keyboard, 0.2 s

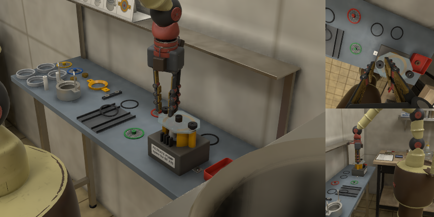R 7 596 1114, 0 100 0, 90 0 -44, 32. Camera 748, 0 48 88, 100 0 0

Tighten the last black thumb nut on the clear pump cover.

> a1 r1 q25
